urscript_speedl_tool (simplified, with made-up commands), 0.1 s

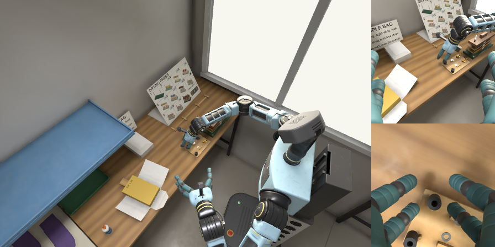R -16 1172 771, -33 94 8, 24 0 97, 33, tips 19 -24 131, 19 25 131, -19 25 131, -19 -24 131. L 21 828 381, -23 32 92, 97 1 24, 112, tips 19 66 131, 19 -66 131, -19 -66 131, -19 66 131. Base. Camera 1231, -1 78 62, 100 1 0

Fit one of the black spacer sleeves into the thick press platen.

right: speedl(in_tool([-0.004, 0.009, -0.006, 0.00, 0.00, 0.00]), a=5)
right: rq_move(180)
right: set_thumb([0.000, 0.000, 0.000])
right: set_index([0.000, 0.000, 0.000])
right: set_middle([0.000, 0.000, 0.000])
right: set_ring([0.000, 0.000, 0.000])
left: speedl(in_tool([0.000, 0.000, 0.000, 0.00, 0.00, 0.00]), a=5)
left: rq_move(0)
left: set_thumb([0.000, 0.000, 0.000])
left: set_index([0.000, 0.000, 0.000])
left: set_middle([0.000, 0.000, 0.000])
left: set_ring([0.000, 0.000, 0.000])
set_base([0.000, 0.000, 0.00])
